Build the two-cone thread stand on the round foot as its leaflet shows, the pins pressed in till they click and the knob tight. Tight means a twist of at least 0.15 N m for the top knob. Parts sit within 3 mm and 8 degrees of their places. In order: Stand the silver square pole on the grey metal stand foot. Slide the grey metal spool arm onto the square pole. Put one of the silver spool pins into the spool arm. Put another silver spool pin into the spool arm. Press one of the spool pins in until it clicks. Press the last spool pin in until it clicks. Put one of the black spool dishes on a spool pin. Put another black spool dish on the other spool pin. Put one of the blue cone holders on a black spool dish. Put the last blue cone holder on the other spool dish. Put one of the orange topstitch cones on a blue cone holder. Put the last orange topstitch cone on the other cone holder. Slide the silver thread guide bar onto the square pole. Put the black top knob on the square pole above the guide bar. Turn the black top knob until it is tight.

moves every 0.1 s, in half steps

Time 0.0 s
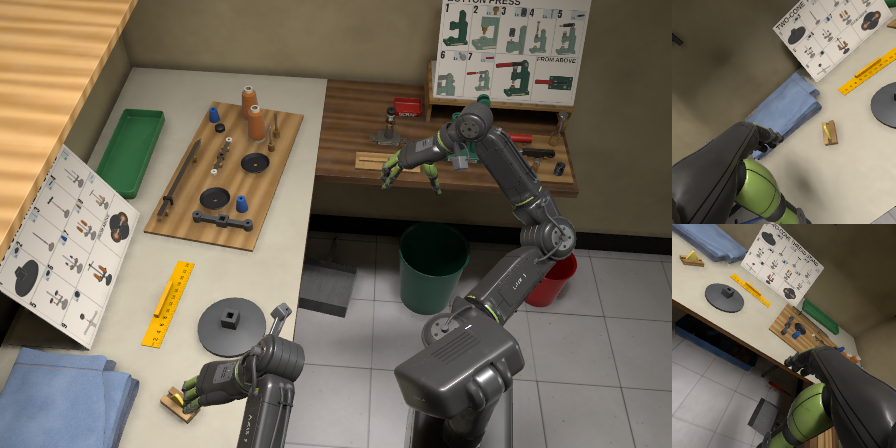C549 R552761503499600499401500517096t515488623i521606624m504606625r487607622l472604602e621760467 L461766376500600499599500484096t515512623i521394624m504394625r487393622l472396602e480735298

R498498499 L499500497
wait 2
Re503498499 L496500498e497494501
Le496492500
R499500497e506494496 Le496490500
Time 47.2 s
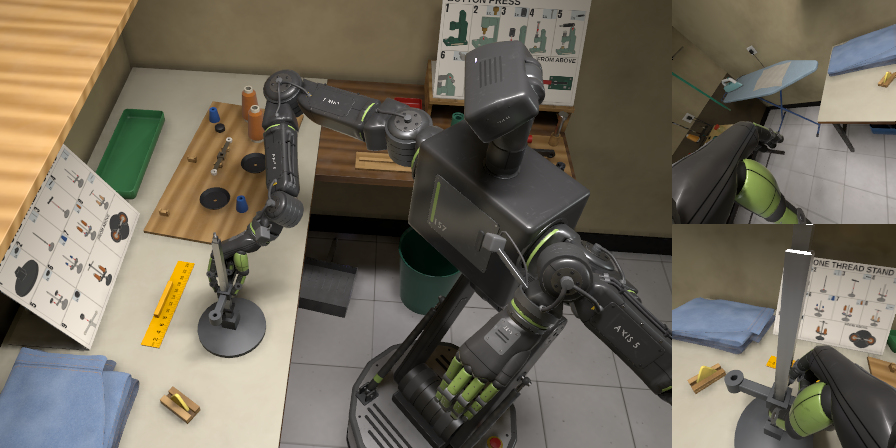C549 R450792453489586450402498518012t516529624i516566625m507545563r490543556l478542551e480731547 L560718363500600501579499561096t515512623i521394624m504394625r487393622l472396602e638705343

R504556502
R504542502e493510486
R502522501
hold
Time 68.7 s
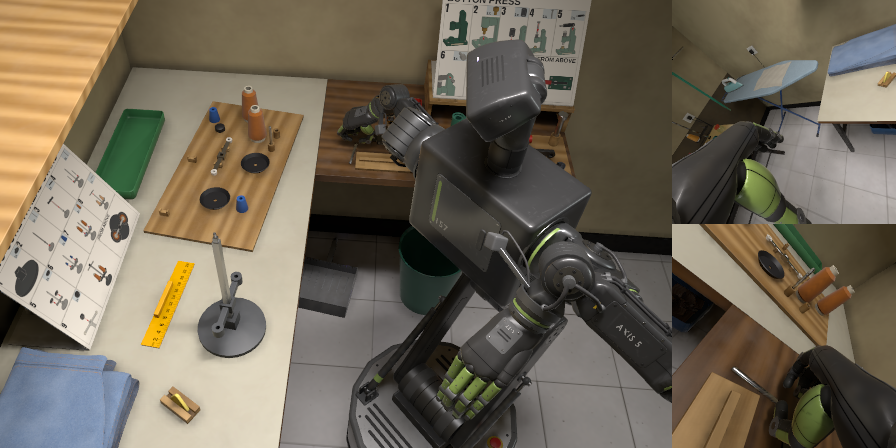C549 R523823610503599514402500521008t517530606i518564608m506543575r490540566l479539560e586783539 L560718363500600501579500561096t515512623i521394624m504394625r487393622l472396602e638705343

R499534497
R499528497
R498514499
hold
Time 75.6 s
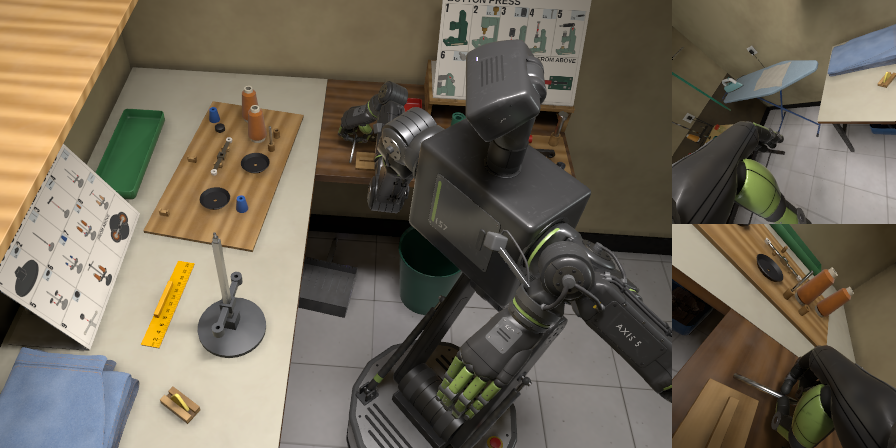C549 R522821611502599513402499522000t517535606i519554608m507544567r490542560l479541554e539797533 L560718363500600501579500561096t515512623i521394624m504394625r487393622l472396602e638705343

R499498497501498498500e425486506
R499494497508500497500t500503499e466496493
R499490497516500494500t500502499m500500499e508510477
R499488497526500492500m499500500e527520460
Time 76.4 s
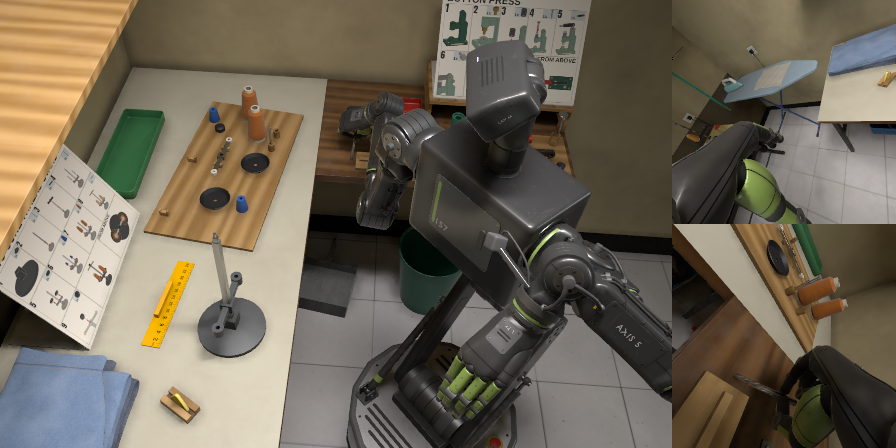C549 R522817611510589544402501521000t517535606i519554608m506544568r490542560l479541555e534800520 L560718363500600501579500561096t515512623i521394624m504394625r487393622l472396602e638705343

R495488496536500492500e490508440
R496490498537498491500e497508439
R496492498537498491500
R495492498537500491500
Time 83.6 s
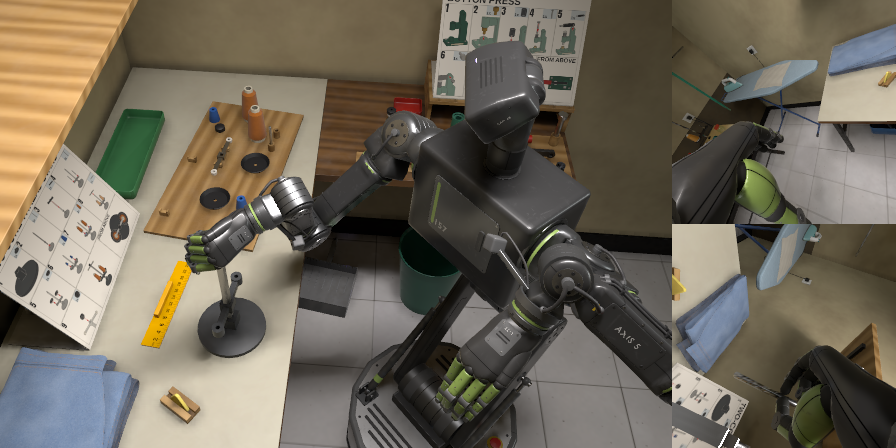C549 R440741436411539523475501403000t517535607i519553608m507544567r490542560l478541555e494781489 L560718362500600501579499561096t515512623i521394624m504394625r487393622l472396602e638705343

R527584470500494500500
R519592491500494500500
R513594506499494502500
R509588513
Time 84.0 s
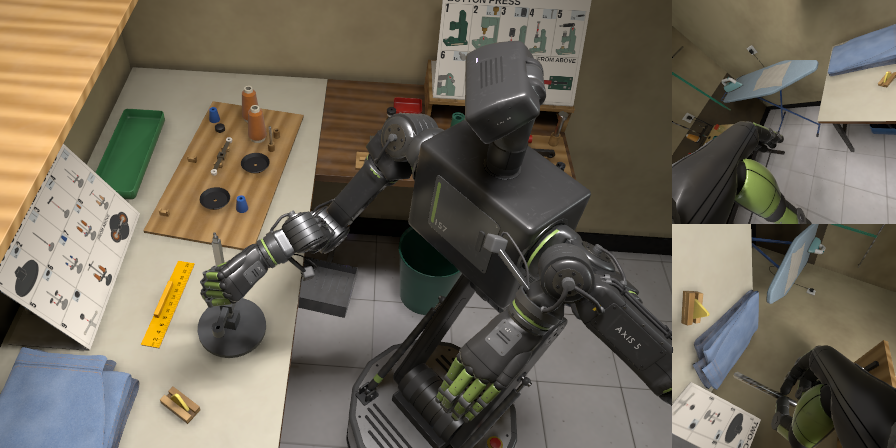C549 R445761432410538520479501402000t517535607i519553608m507544567r490542560l478541555e505791498 L560718362500600501579499561096t515512623i521394624m504394625r487393622l472396602e638705343

R506574516500496500500
R502560514
R500550511
R499534506
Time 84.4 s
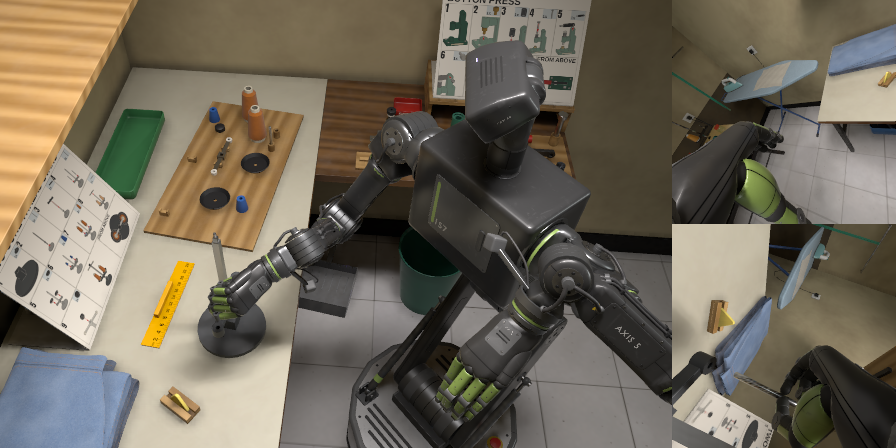C549 R446775434409538518481501402000t517535607i519553608m507544567r490542560l478541555e513795508 L560718363500600501579499561096t515512623i521394624m504394625r487393622l472396602e638705343

R500522504e516508507
R501512503
R501502503
hold
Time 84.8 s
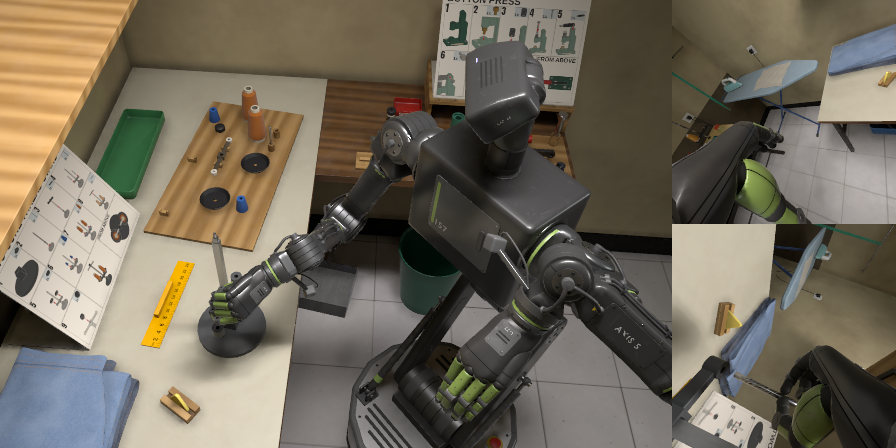C549 R445779434410539518481500402000t517535607i519553608m507544567r490542560l478541555e515796509 L560718362500600501579499561096t515512623i521394624m504394625r487393622l472396602e638705343

hold
hold
hold
R501496503
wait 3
R501500503
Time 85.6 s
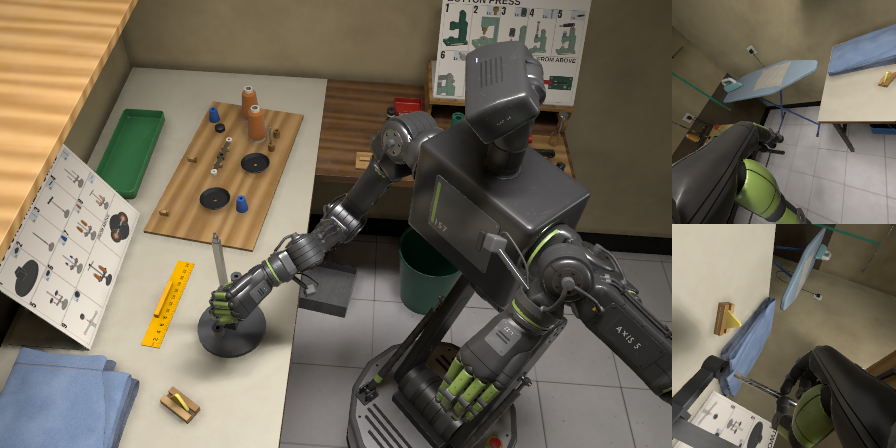C549 R446778434410539518481501402000t517535607i519553608m507544567r490542560l478541555e515796509 L560718362500600501579499561096t515512623i521394624m504394625r487393622l472396602e638705343

R501502503501500503500
R499506502
R499508502501500503500
R499506502503500503500
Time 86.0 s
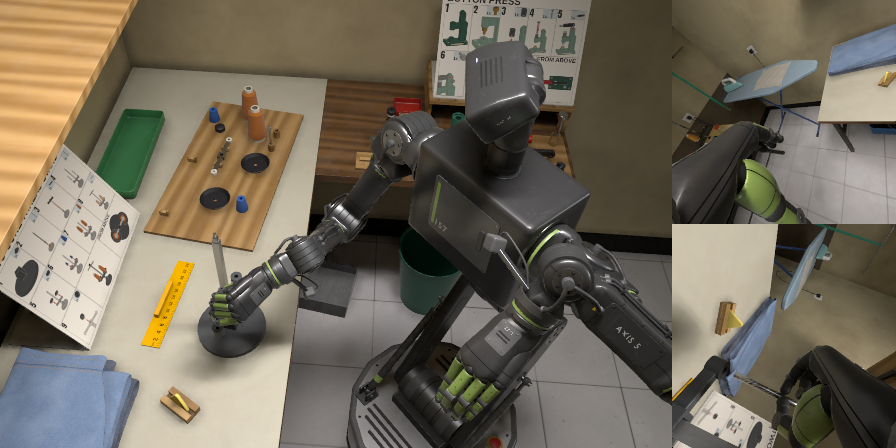C549 R445780434409537518481501402000t517535607i519553608m507544567r490542560l478541555e516796510 L560718362500600501579499561096t515512623i521394624m504394625r487393622l472396602e638705343

R499506502503500503500
R499506502503500503500
R499508502
R499506502501500503500
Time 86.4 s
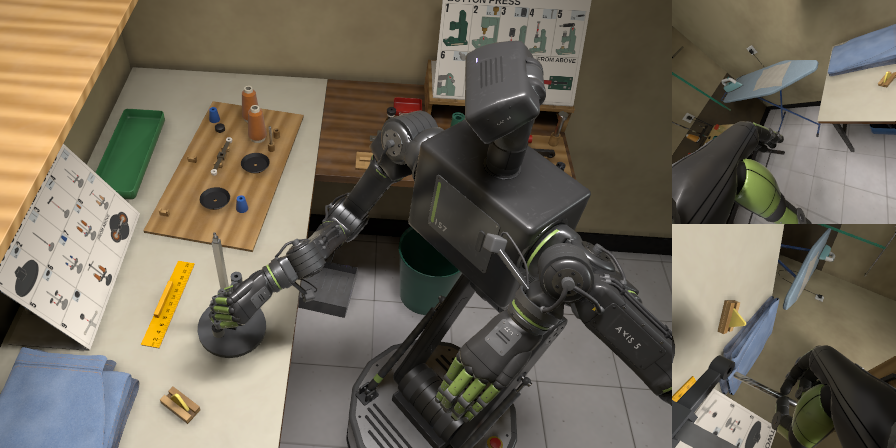C549 R445782434408534519480503402000t517535607i519553608m507544567r490542560l478541555e516797511 L560718362500600501579499561096t515512623i521394624m504394625r487393622l472396602e638705343

R502506501
R502508501
R501508503
R501508503
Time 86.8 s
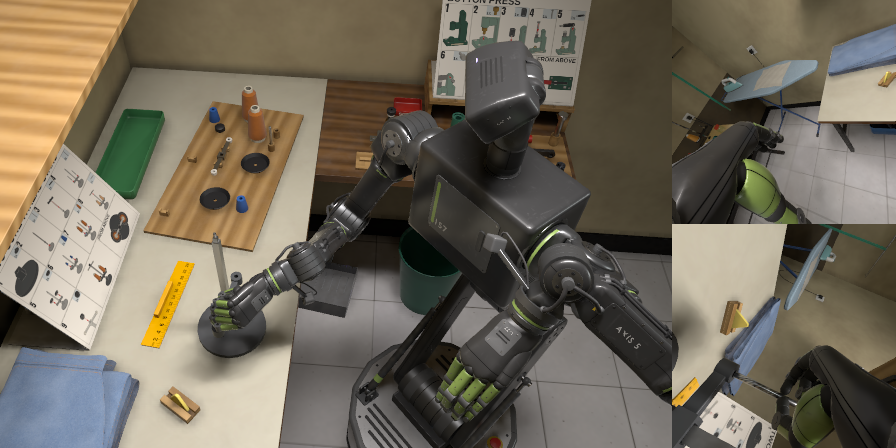C549 R445783434408534519480503402000t517535607i519553608m507544567r490542560l478541555e517797511 L560718362500600501579499561096t515512623i521394624m504394625r487393622l472396602e638705343

R501506503
R501506503
R501508503
R501506503
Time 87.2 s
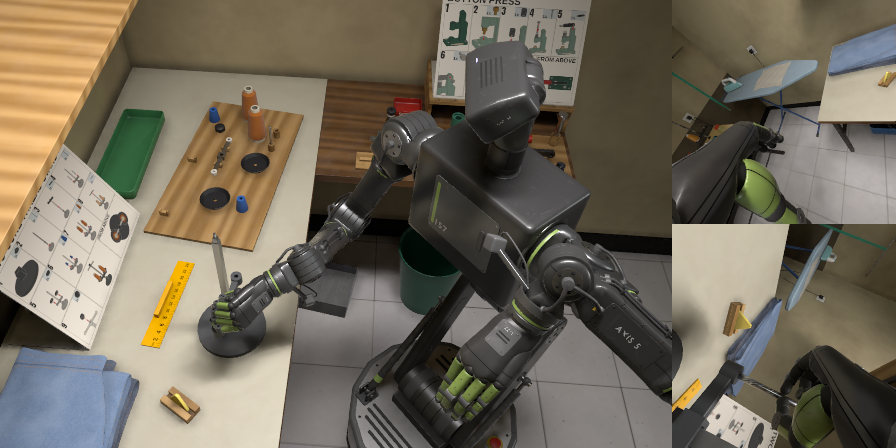C549 R445785434408534519480503402000t517535607i519553608m507544567r490542560l478541555e518797512 L560718362500600501579499561096t515512623i521394624m504394625r487393622l472396602e638705343

hold
hold
Rt500501499i500499499
Rt501500500i500499500
Rt500498500i500502500
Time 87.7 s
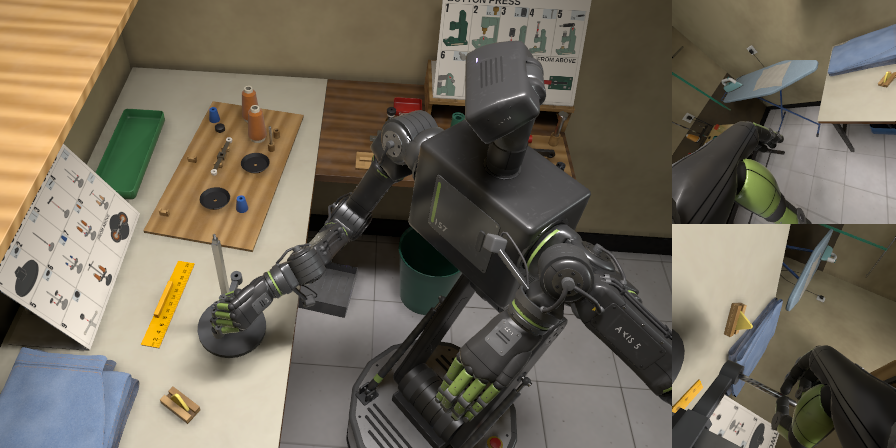C549 R445786434408534519480503402000t518535607i519554608m507544567r490542560l478541555e518797512 L560718362500600501579499561096t515512623i521394624m504394625r487393622l472396602e638705343

Rt500495501i500505500
Rt499491501i498512500m500500502r500500501l500499501
Rt500495500r500499503l501499503
Rt500498499m500500505r500498503l501499503
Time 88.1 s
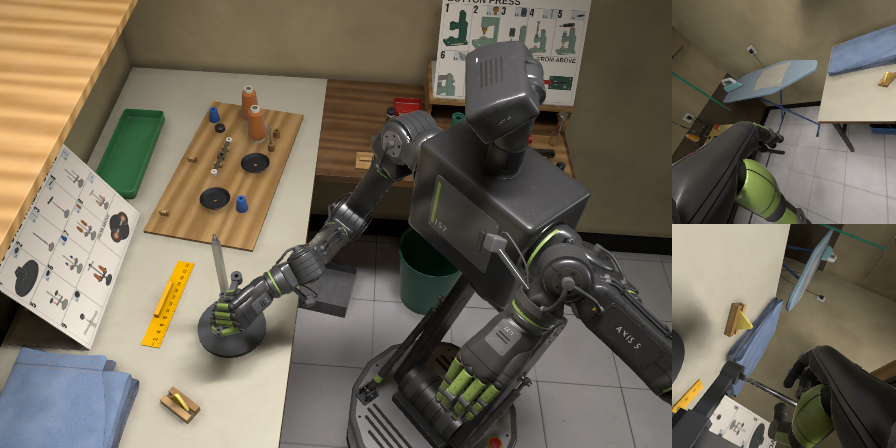C549 R445786434408534519480503402011t517528607i517565608m507544569r490541562l479540557e518797512 L560718362500600501579499561096t515512623i521394624m504394625r487393622l472396602e638705343

Rr500499503
Ri500500499m500500504r500500502l500500502
Rr500500502
hold
Rr500500501
hold
Rt500499501i500501502
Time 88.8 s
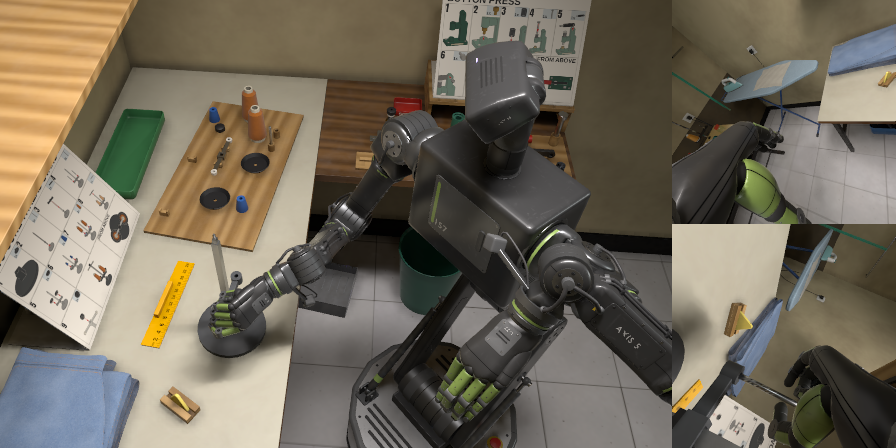C549 R445786434408534519480503402011t518528607i517566608m507544574r490540566l478539559e518797512 L560718362500600501579499561096t515512623i521394624m504394625r487393622l472396602e638705343

Rt500494509i498509511
Rt501480517i497524517
Rt500471516i498532513
Rt499471507i500525504
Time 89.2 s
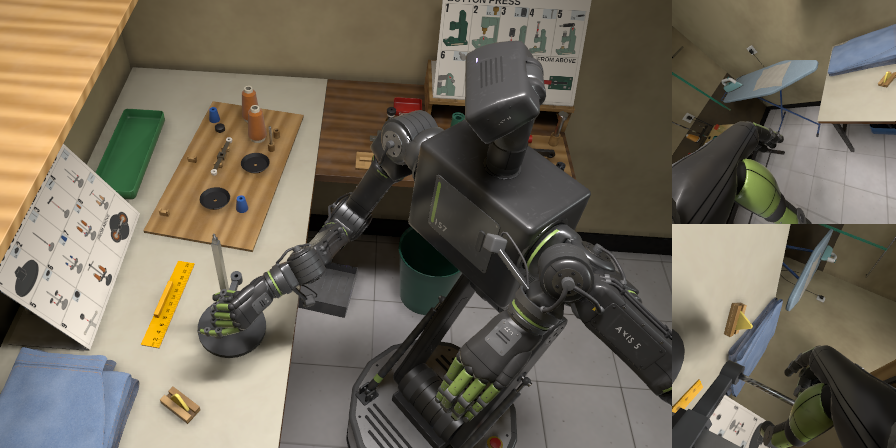C549 R445786434408534519480503402052t518503625i514597626m507544574r490540566l479539559e518797512 L560718362500600501579499561096t515512623i521394624m504394625r487393622l472396602e638705343

Rt497481500i501514499
Rt498489497i501506498
hold
Rt499498499
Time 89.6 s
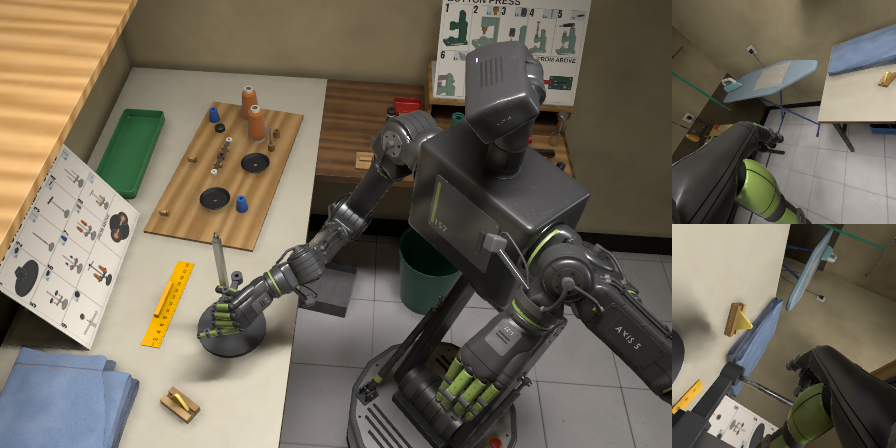C549 R445786434408534519480503402069t516489623i515602625m507544574r490540566l479539559e518797512 L560718362500600501579499561096t515512623i521394624m504394625r487393622l472396602e638705343

R511494500
R530486496
R556478493t500499500
R580472492497502501500
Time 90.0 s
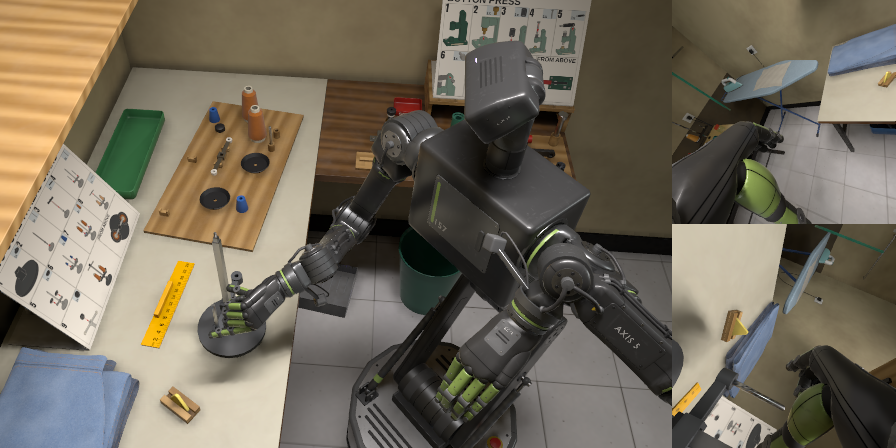C549 R451783433408534519481503402069t515488623i515601625m507544574r490540566l479539559e521799510 L560718362500600501579499561096t515512623i521394624m504394625r487393622l472396602e638705343

R584476509494508499500
R562490541487518499500
R532508569481526498500t500516501i500490500e553506537
R505520586478530499500t500517501i500489500e546500554
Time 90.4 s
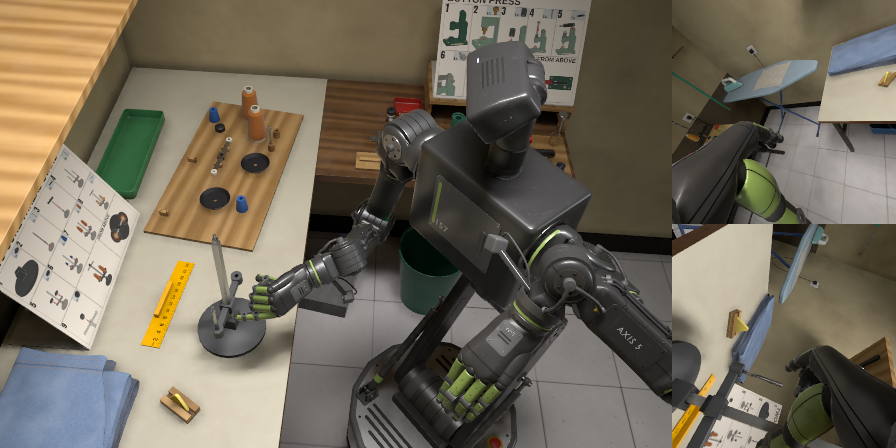C549 R465782441411537526469494405065t515492624i515599626m507544574r490540566l479539559e533801513 L560718362500600501579499561096t515512623i521394624m504394625r487393622l472396602e638705343

R487528593478532499500t500514501i500489500e545496556
R480530592478532499500t500512500i500489500
R483530591477530498500t500514500i500488500
R484530589477530498500t500512500i500489500
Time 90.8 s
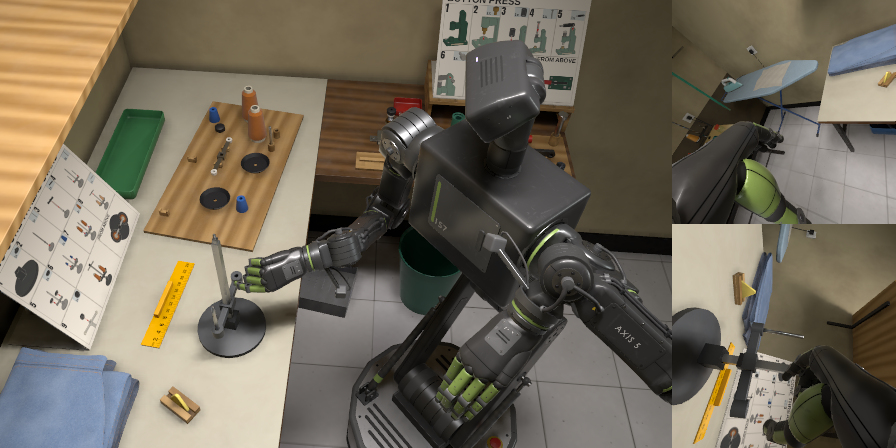C549 R462788461419544539448479417036t515512625i515582626m507544574r490540566l479539559e543800525 L560718363500600501579499561096t515512623i521394624m504394625r487393622l472396602e638705343

R483530591479530497500t500510500i500489500
R483530591479530497500t500509500i500488500
R483528591479530497500t500509500i500492500
R483528591479530497500t500503500i500494500
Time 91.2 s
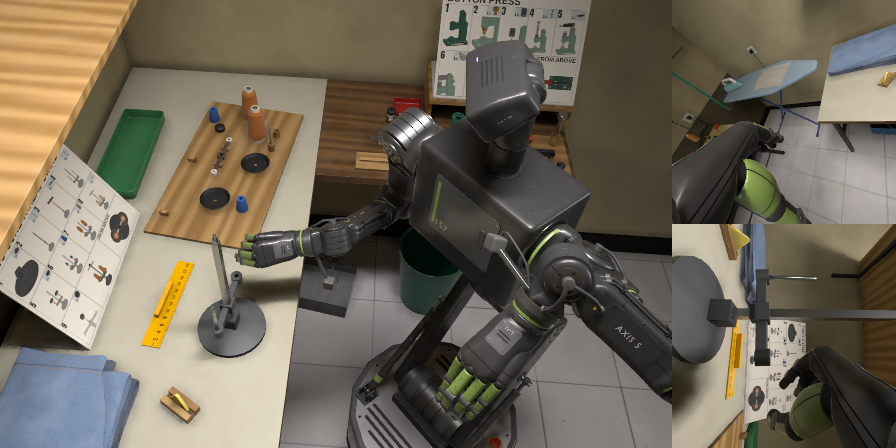C549 R457796483432555549429467438016t515525625i516568626m507544574r490540566l479539559e552798531 L560718363500600501579499561096t515512623i521394624m504394625r487393622l472396602e638705343

R484528589478530499500t500504500e527492517
R483526591478532499500t500502499i500496499e523492513
R486522590479530497500t500508498i500492498m500500497r500500498l500500498e520494509
R488518589479530497500t500501500i499500500m499500500r500500501l500500501e519494506
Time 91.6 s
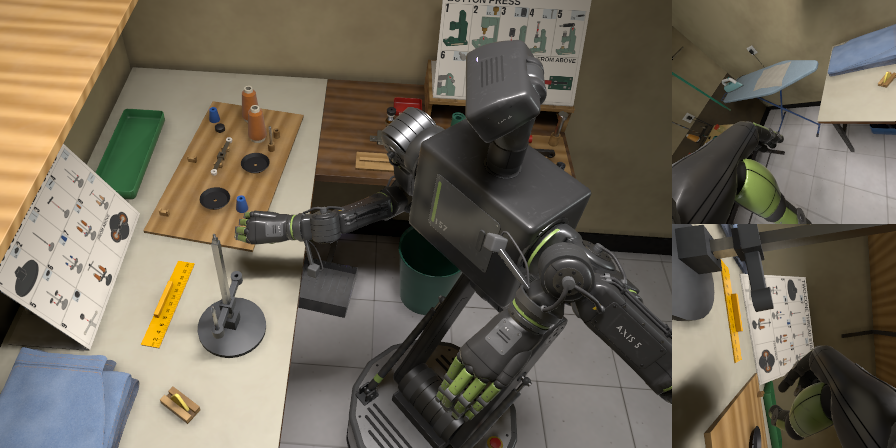C549 R454802501444563553418461459009t515529624i516563625m507544573r490540565l478539559e558796535 L560718363500600501579499561096t515512623i521394624m504394625r487393622l472396602e638705343

R490514590478530499500r500500501e514496504
R492512591478532499500m500500502e505494513
R493510587479530497500e499492517
R493506587479530497500e497494512
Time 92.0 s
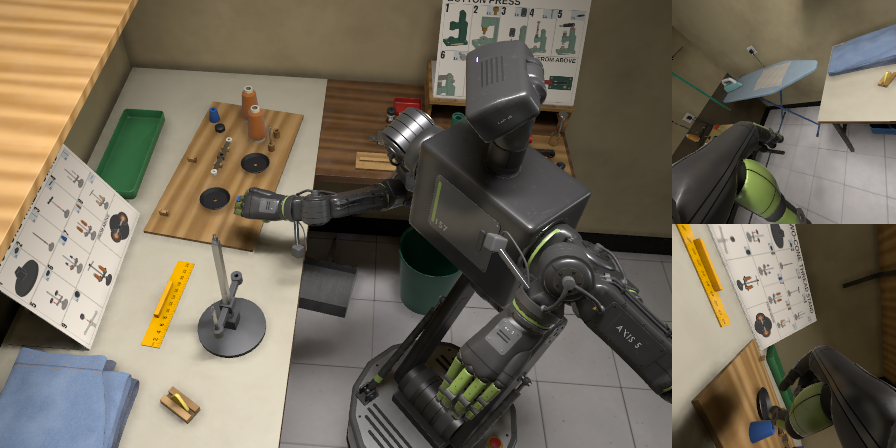C549 R452805522459574553410458489011t515528624i515565625m506544574r490540566l478539560e559794538 L560718363500600501579500561096t515512623i521394624m504394625r487393622l472396602e638705343

R496502586479530497500e498498505
R500500588478530499500e496498505
R501496586478530499500e493498506
R502492587479532497500e488498508
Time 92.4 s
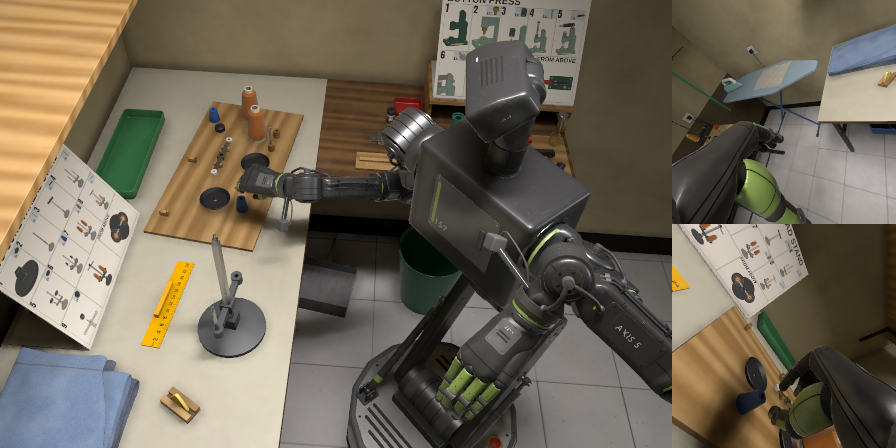C549 R452805541472583547410460516011t515528624i515565625m506544575r490540566l478539560e559794539 L560718363500600501579499561096t515512623i521394624m504394625r487393622l472396602e638705343

R503490585477530496500
R506488584477530496500
R509484583478530499500
R509480583478530499500
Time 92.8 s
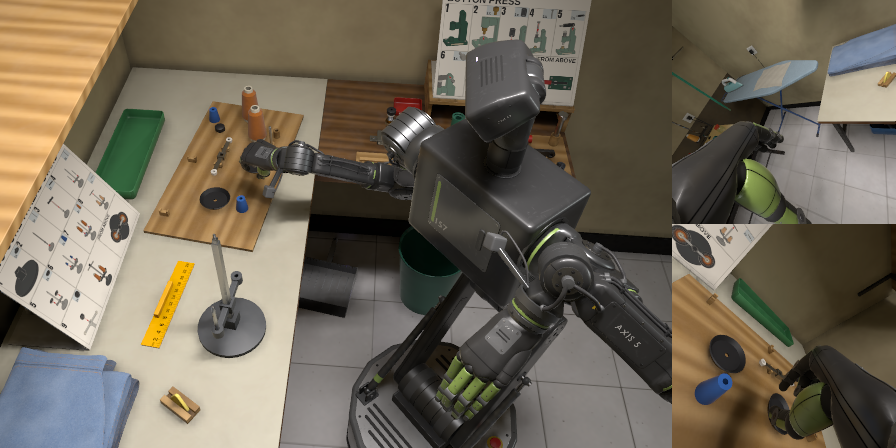C549 R454803559483591537416467543011t515528624i515565625m506544575r490540566l478539560e555793541 L560718363500600501579499561096t515512623i521394624m504394625r487393622l472396602e638705343

R510480584479532497500
R513478583479532497500
R513476583479530497500
R513476583479530497500e463484527
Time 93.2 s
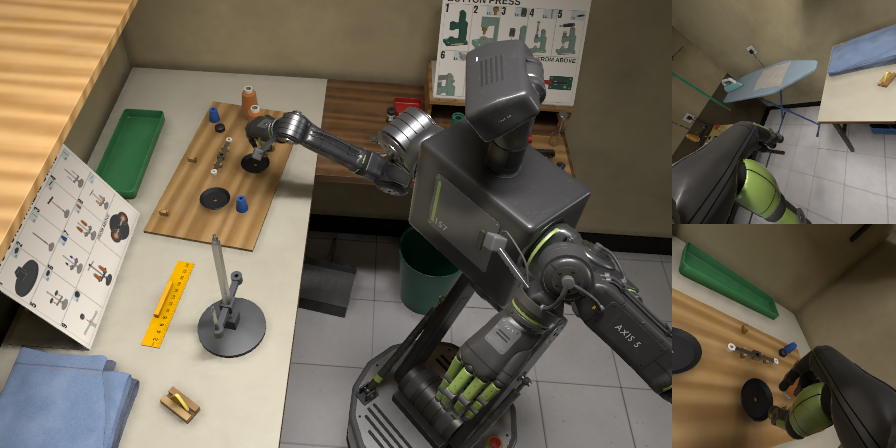C549 R456798577493597524428479566011t515528624i515565625m506544575r490540566l478539560e547792544 L560718363500600501579499561096t515512623i521394624m504394625r487393622l472396602e638705343

R513476583479530497500
R513476583479530497500
R513478578479530497500e466470537
R513478574481528498500e469468539
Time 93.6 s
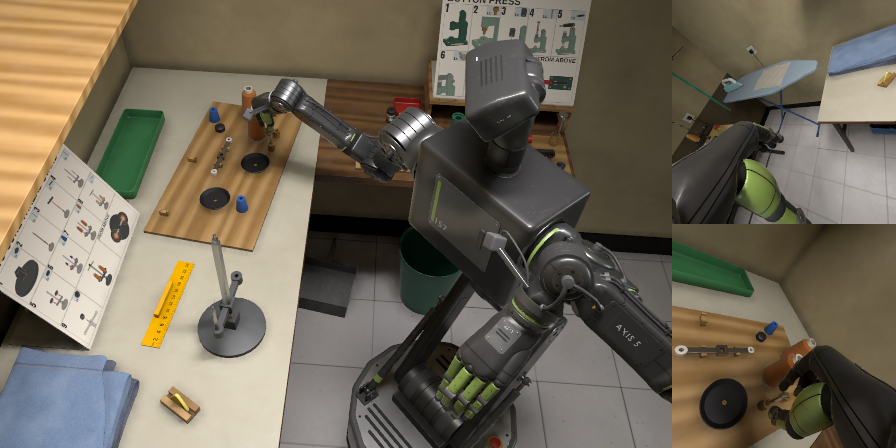C549 R459794594499600508444493583011t515528624i515565626m506544575r490540566l478539560e539786551 L560718363500600501579499561096t515512623i521394624m504394625r487393622l472396602e638705343

R512480565486524498500
R509486548489518500500
R505490528494510499500
hold
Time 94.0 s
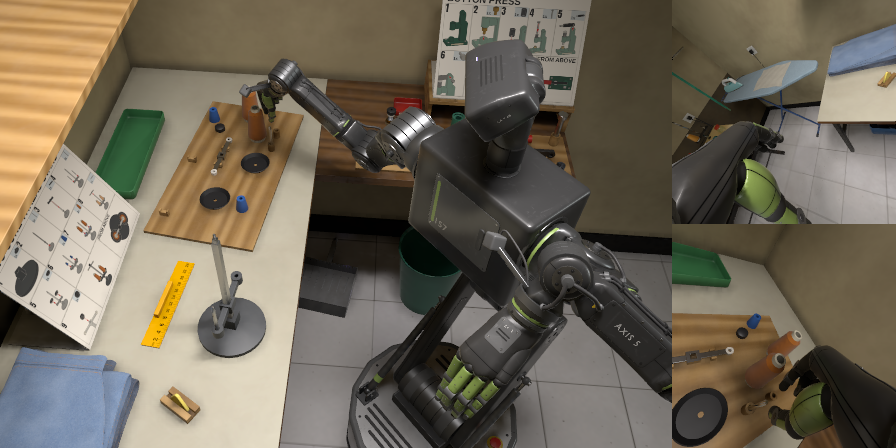C549 R460792604500600500454500589011t515528624i515565626m506544575r490540566l478539560e533782556 L560718363500600501579500561096t515512623i521394624m504394625r487393622l472396602e638705343

R500496500500502500500
R501498498
hold
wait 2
R502498496
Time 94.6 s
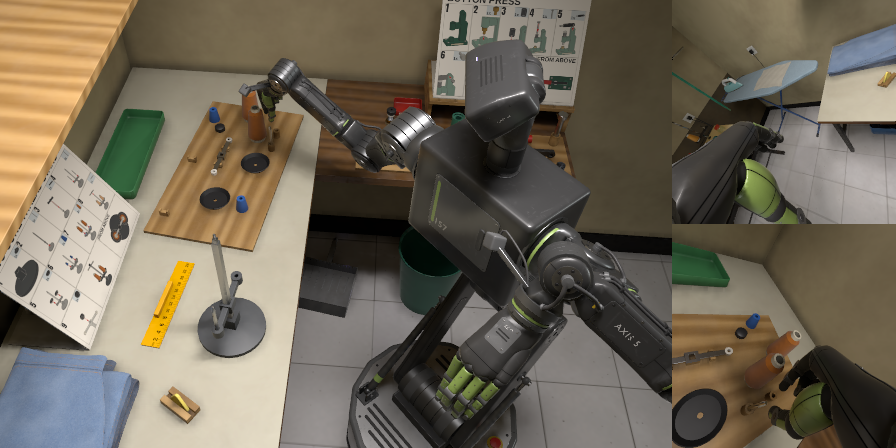C549 R460792604500600500454500589011t515528624i515565626m506544575r490540566l478539560e533782556 L560718363500600501579500561096t515512623i521394624m504394625r487393622l472396602e638705343

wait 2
R501498498
hold
R501500498
R500516500
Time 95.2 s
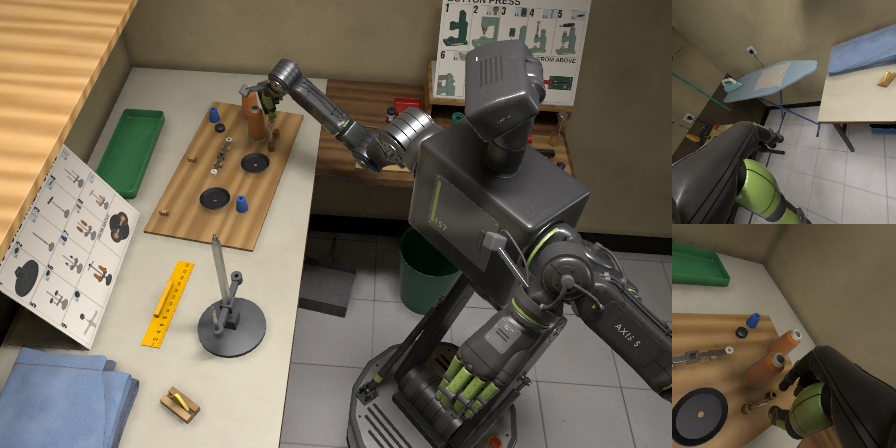C549 R460792603500600500454500589011t515528624i515565626m506544575r490540566l478539560e533782556 L560718363500600501579500561096t515512623i521394624m504394625r487393622l472396602e638705343

R499532502
R500542500500498500500
R502544501
R502540501
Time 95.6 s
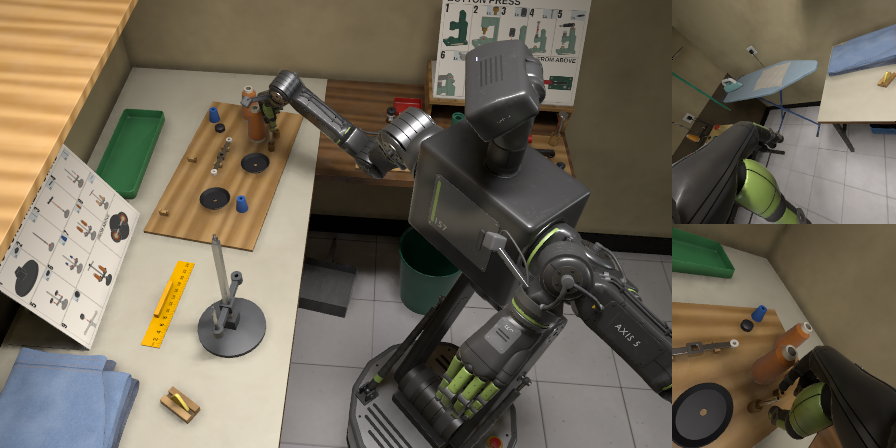C549 R460801604500600500453500589011t515528624i515565626m506544575r490540566l478539560e535785553 L560718363500600501579499561096t515512623i521394624m504394625r487393622l472396602e638705343

R501532498
R501518498
R501506498
hold
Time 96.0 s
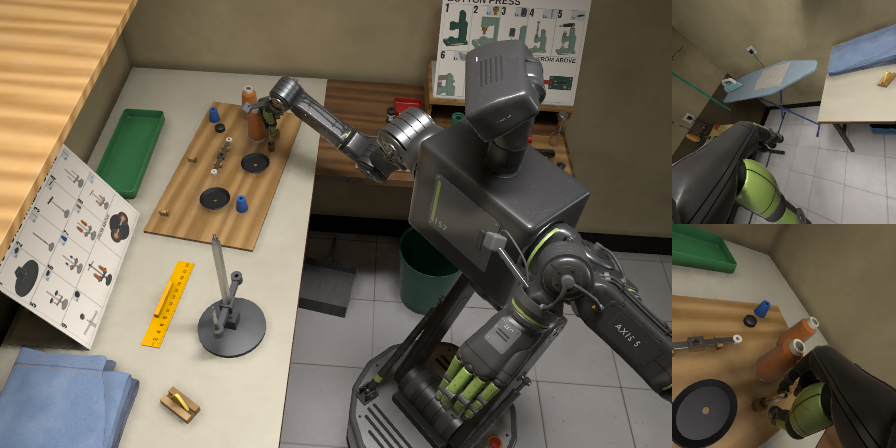C549 R460806604500600500454500589011t515528624i515565626m506544575r490540566l478539560e536786552 L560718363500600501579500561096t515512623i521394624m504394625r487393622l472396602e638705343

Rt500506500i501495500
hold
Rt500505500i501494500
Rt500505500i500495500
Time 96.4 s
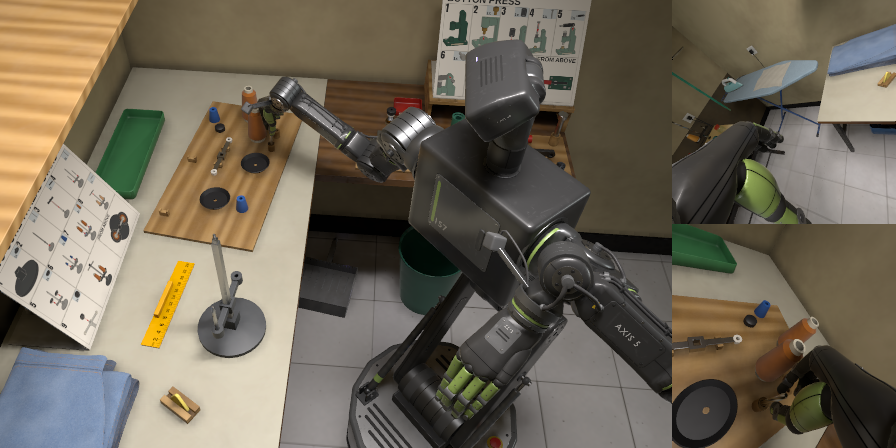C549 R460805604500600500454500589003t515533624i516560626m506544575r490540566l478539560e536786552 L560718363500600501579500561096t515512623i521394624m504394625r487393622l472396602e638705343

Rt500504500i500495500
Rt500504500i501494500
Rt500505500i501494500
Rt500503499i501496499l501500499
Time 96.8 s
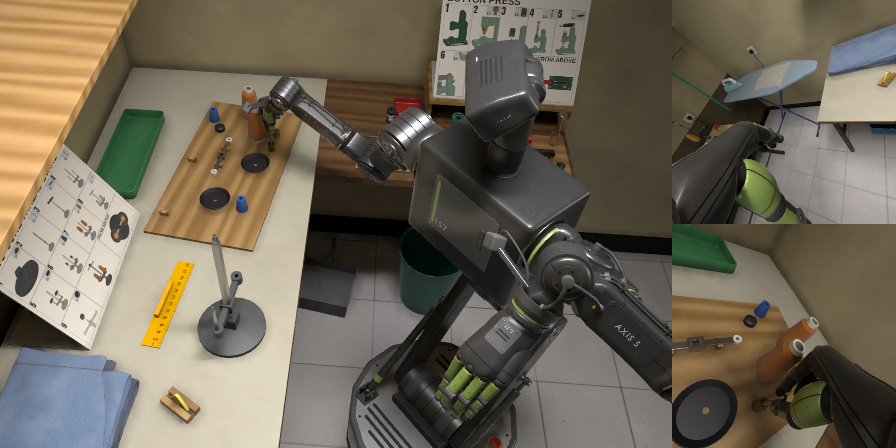C549 R460805604500600500454500589000t515537625i516556627m506544575r490540566l478539560e536786552 L560718363500600501579499561096t515512623i521394624m504394625r487393622l472396602e638705343

Rt500507497i501492496m500500498r500500498l501500498
Rt501510496i502490495m500500497r500500497l501500497
Rt501511496m500500497r500500497
Rt502509497i501492497m500500497r500500497l500500497
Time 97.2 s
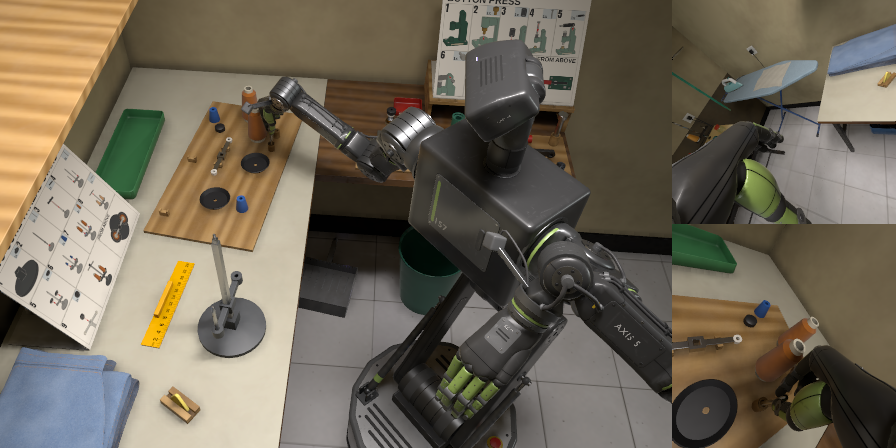C549 R460806604500600500454500589000t515538624i517554625m506544571r490540563l479540557e536786552 L560718363500600501579499561096t515512623i521394624m504394625r487393622l472396602e638705343

Rt502505499i500496499m500500497r500500497
Ri500495499m500500497r500500497l500500498
Rm500500497r500501498l500501498
R501494498
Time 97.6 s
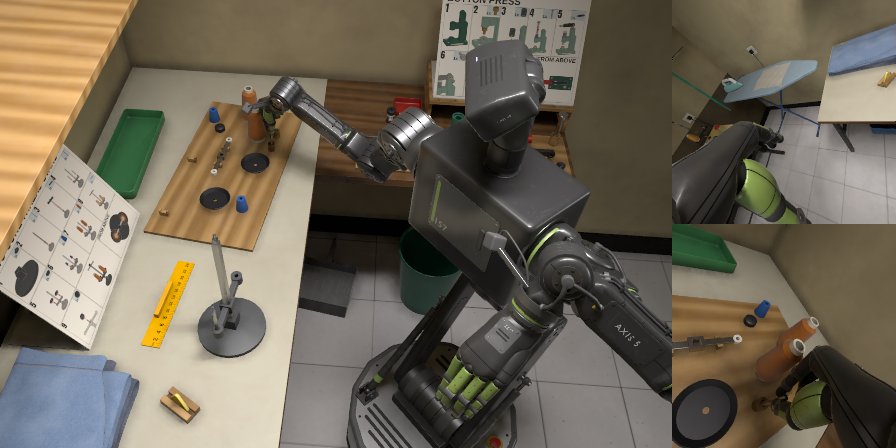C549 R460806604500600500454500589000t516538624i516555626m506544568r490540560l479540554e536786552 L560718363500600501579500561096t515512623i521394624m504394625r487393622l472396602e638705343

R501474498
R499450497
R492432483500494500500
R482424463500484500500e484478521
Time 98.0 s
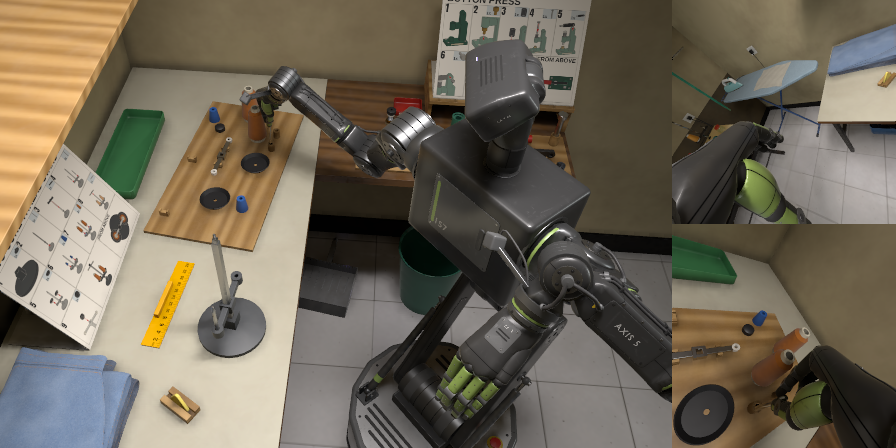C549 R459794601500600500450500587000t516537624i516555626m507544567r490541560l479541554e534784554 L560718363500600500579500561096t515512623i521394624m504394625r487393622l472396602e638705343

R470442440500474500500e486484516
R462468424501466498500r499501500
R459478416499462497500
R460478414498462499500
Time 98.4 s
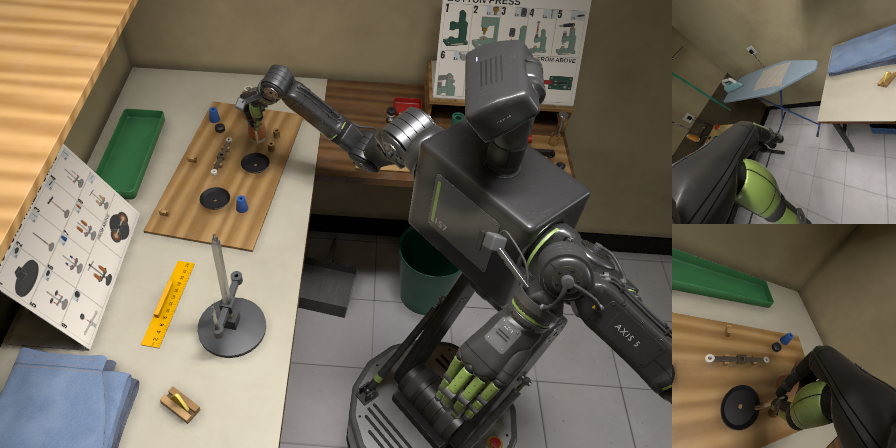C549 R453788587501600501433500574000t516537624i516555626m507544567r490541560l479541554e531782555 L560718363500600501579499561096t515512623i521394624m504394625r487393622l472396602e638705343

R461480412500462500500
R463480413500462500500t501507498i501494498
R468480411498462499500t501506498i501495498m500500499r500501499
R475480410498462499500t500507498i501494498
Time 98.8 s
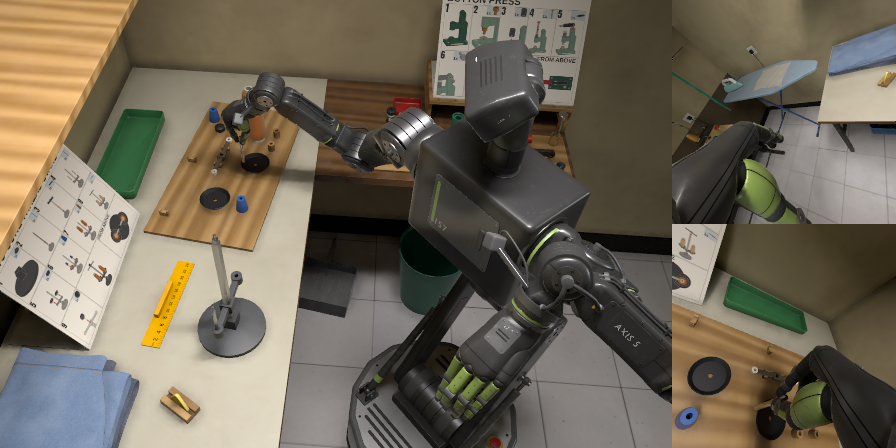C549 R445784567501600502414500551000t516538624i516555626m507544567r490542559l478541554e526781555 L560718363500600501579499561096t515512623i521394624m504394625r487393622l472396602e638705343

R481480406498462499500t501505498i501495498e484492502
R487480404498462499500t501506498i501493498
R492482402500462500500t501507498i501492498m500500499r500500499l500500499
R495482399500462500500t501508497i501491497m500501498r500500498
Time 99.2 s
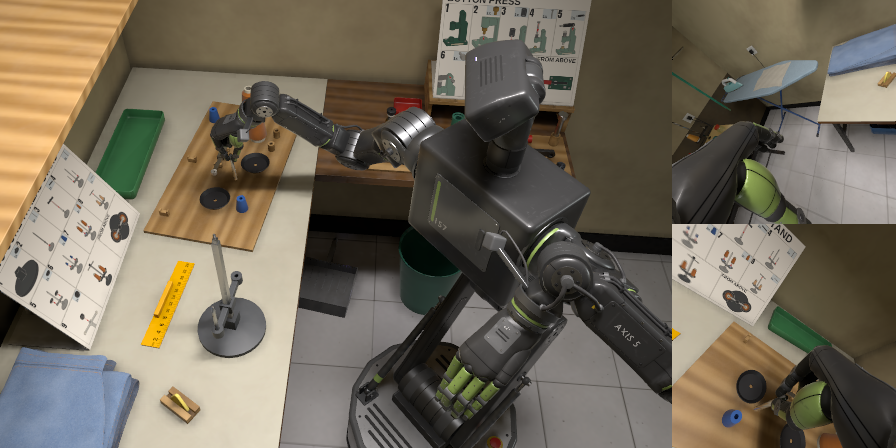C549 R442780546501600503403501524000t516538624i516555626m507544566r490542559l478541553e522780554 L560718363500600501579499561096t515512623i521394624m504394625r487393622l472396602e638705343

R503482396498462499500t501507498i501492497l500501499
R509484394498462499500t501509498r500501499l500501499
R511484393498462499500t501510497i502491497m500500499r500501499e473490497
R513482389498462499500t501511496i502490496l500500499e472472514
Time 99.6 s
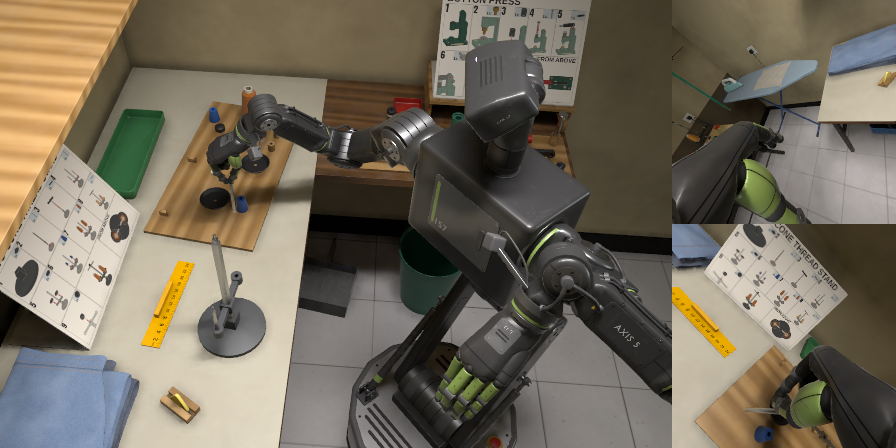C549 R444777520502600503400502492000t516541624i517552625m507545564r490543557l478542552e516778553 L560718363500600501579499561096t515512623i521394624m504394625r487393622l472396602e638705343

R515484390498464499500t500509497i501491497m500500499r500500499e467466514
R516486393498464499500i501491496m500500499e460472502
R512490431498476499500e469486495
R504494476e489496495
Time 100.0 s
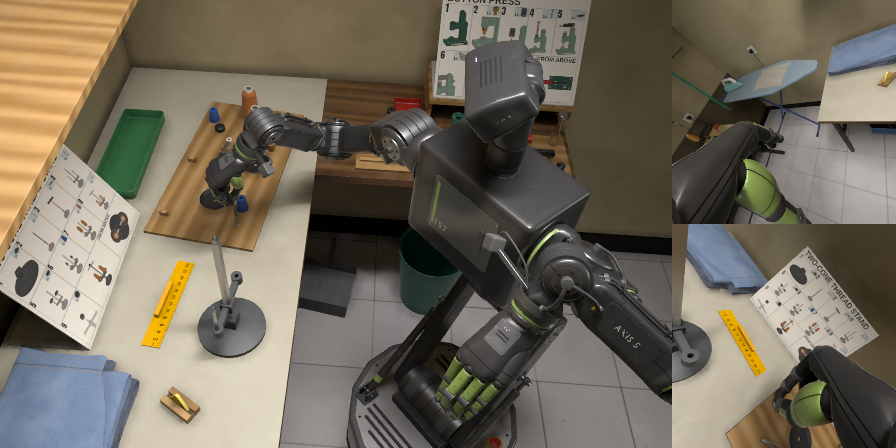C549 R447775502502600504404503471000t515541624i517551624m507545563r490543556l478541551e509772554 L560718363500600501579499561096t515512623i521394624m504394625r487393622l472396602e638705343

R501498498497498501500
hold
R502498501500500500500t500501499i500499500r500501499
Rm500500502r500500501l501500501
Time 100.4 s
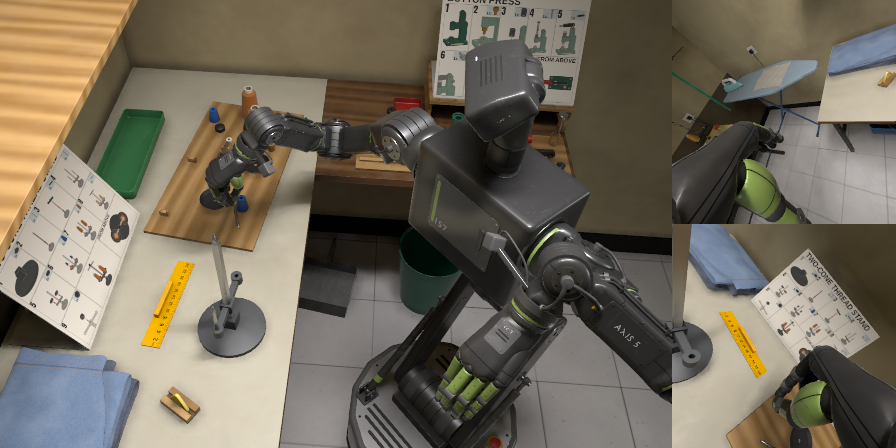C549 R447774502501600504404502471000t515540624i517552625m507545563r490543556l478541551e509772554 L560718363500600501579499561096t515512623i521394624m504394625r487393622l472396602e638705343

Rt500501499m500499503r500499503l501499502
Rm500500502r500499502
Rt500499500i500502500m500500502r500499502
Rt500489503i499516504m500500502l500500501
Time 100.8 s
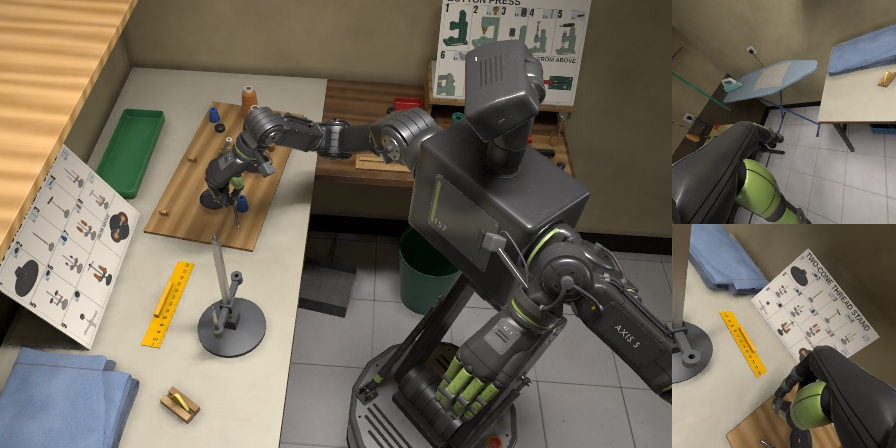C549 R447774502501600504404502471000t515539624i516554625m507545566r490542559l478540553e509772554 L560718363500600501579499561096t515512623i521394624m504394625r487393622l472396602e638705343

Rt499469504i497532504r500500502l501500502
Rt500460501i498541499m500498505r500500502l501499504
Rt500463497i500531497m500500504l500499504
Rt500476495i501522495m500500506r500500502l500499504
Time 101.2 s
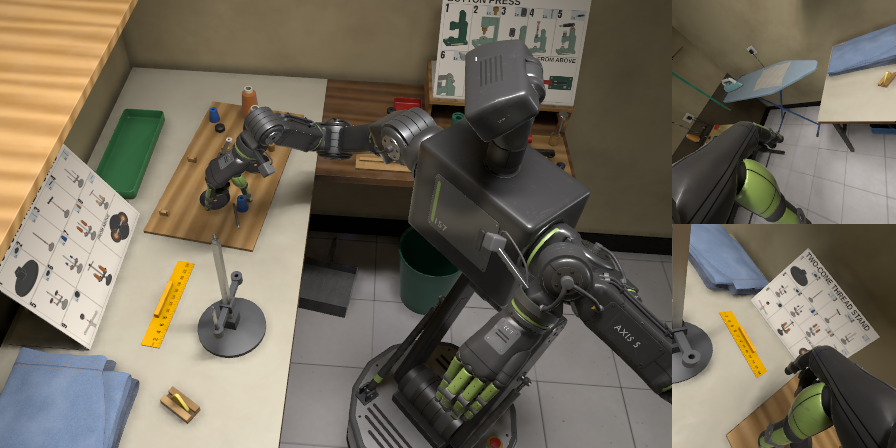C549 R447774502501600504404502471060t515495625i515598626m507544571r490542561l478539557e509772554 L560718363500600501579499561096t515512623i521394624m504394625r487393622l472396602e638705343

Rt500488497r500500502l500500502
Rr500500502l500500502
Rr500500502
R501506507502500501500t500515501i500484500r500499503
